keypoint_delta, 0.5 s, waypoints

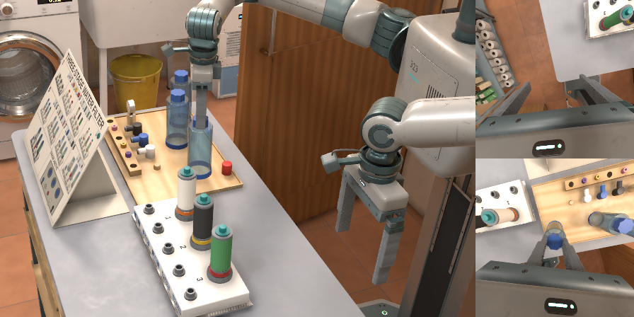R -39 909 1486, 0 100 0, -5 0 100, 39. L 265 803 903, 0 100 0, -34 0 94, 128. Base. Camera 1110, 3 57 82, 100 -6 0

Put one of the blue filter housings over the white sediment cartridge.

R488368395525499518477499482 L501500499499500500499501500 B500500500
